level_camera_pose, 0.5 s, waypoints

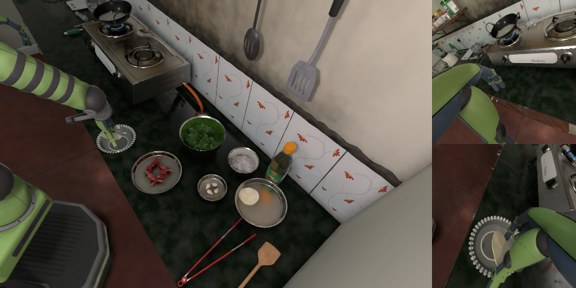R -347 696 557, 16 98 -13, -42 19 89, 55, tips 15 -9 144, 15 88 144, 6 34 73. L -693 483 763, 0 100 0, -12 0 -99, 118, tips 15 27 141, 23 -110 144, 6 -110 144. Camera 780, 5 78 62, 100 -7 0
R413674389516598487458519589055t500500500i500500500m500500500 L327621441500600500488500401118t500500500i500500500m500500500

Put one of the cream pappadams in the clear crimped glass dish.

R413675389508598482459520589051t500502501i500497500
